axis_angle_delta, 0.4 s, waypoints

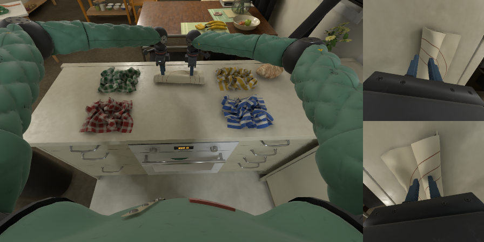R 939 -67 972, 0 0 -100, -100 10 0, 24. L 911 112 1000, 0 0 -100, 100 -10 0, 24. Base. Head 0 55. Camera 134 0 1582, 57 0 -82, 0 -100 0

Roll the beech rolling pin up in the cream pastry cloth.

right position: 1.9 -0.1 -0.4; rotation: -0.34 -0.93 0.15 0.2
left position: 0.0 0.0 0.0
base: 0.0 0.0 0.0
